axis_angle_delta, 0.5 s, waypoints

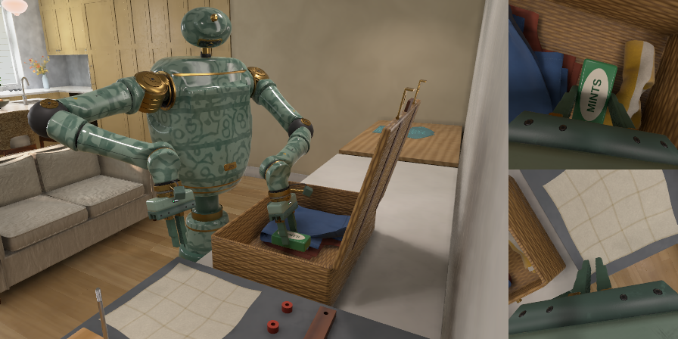R 359 -384 959, 24 -1 -97, -4 -100 0, 11. L 460 -55 876, 24 6 -97, 24 -97 0, 54. Base. Camera 1062 -855 1405, -65 70 -30, 73 68 -1

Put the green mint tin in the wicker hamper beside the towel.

right position: 0.0 0.0 0.1; rotation: -0.96 0.05 0.28 0.1
left position: -0.3 -0.2 -1.8; gripper: 4.2
